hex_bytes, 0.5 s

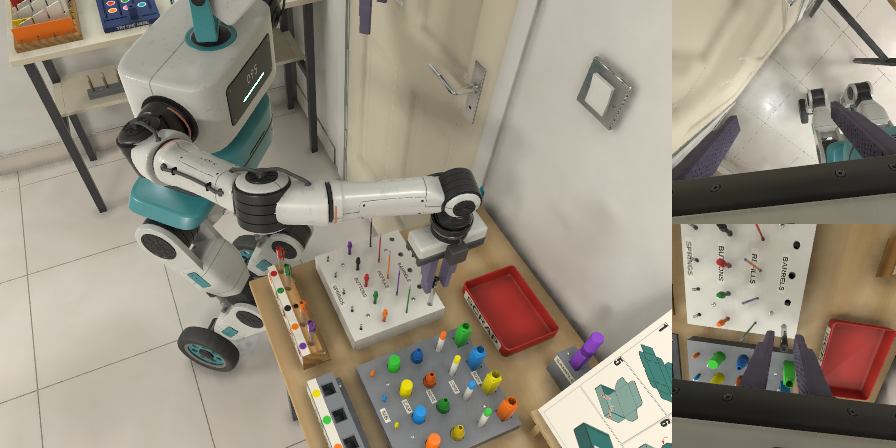R 189 907 579, 0 100 0, 93 0 38, 27. L 87 703 1181, 0 100 0, -32 0 -95, 128. Base. Camera 988, 0 78 62, 100 0 0

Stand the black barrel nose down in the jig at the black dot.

8008008007FF8017F8FF5800800800800800800000800800800
